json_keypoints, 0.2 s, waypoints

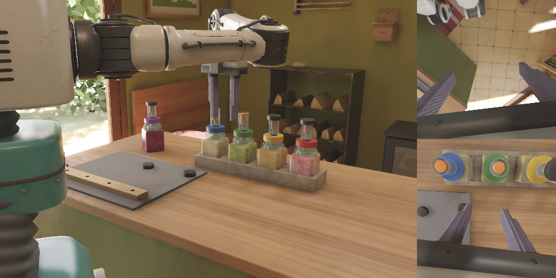R 364 -578 193, 0 -1 -100, -86 -50 0, 58. L 316 198 289, 0 0 -100, 0 100 0, 128. Base. Camera -701 -144 439, 91 -33 -27, -34 -94 0
{"right": {"points": [363.7, -576.6, 312.9, 397.3, -557.9, 192.8, 329.8, -597.1, 193.1]}, "left": {"points": [316.0, 197.7, 409.5, 316.0, 271.7, 289.5, 316.2, 123.7, 289.5]}, "base": [0.0, 0.0, 0.000]}

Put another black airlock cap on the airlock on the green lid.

{"right": {"points": [375.7, -541.5, 279.8, 409.2, -521.3, 159.8, 342.2, -561.4, 159.8]}, "left": {"points": [316.1, 197.4, 409.2, 316.1, 271.4, 289.2, 316.3, 123.4, 289.2]}}
